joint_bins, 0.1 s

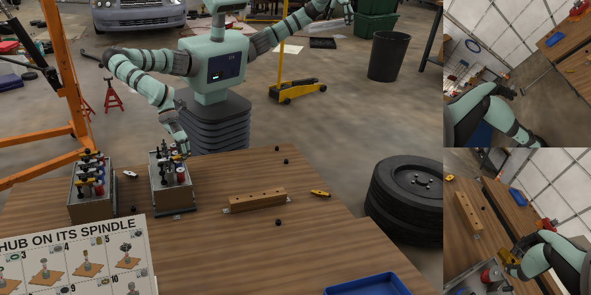R joints 103 101 -102 99 -102 50 -169, 531 -464 221, 0 0 -100, 100 -4 0, 17, tips 13 24 104, 20 54 105, 6 53 105. L joints 128 88 -66 92 142 -124 79, 458 316 536, 0 0 -100, -100 0 0, 81, tips 13 10 103, 18 -89 104, 3 -90 105. Torso joints 216. Base. Camera 1376 -880 834, -70 48 -53, 57 82 -1

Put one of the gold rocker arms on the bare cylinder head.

128 128 128 128 128 128 128 6 128 128 128 128 128 128 128 128 128 128 128 128 128 128 128 128 255 128 128 128 128 128 128 128 128 128 128 125 136 117
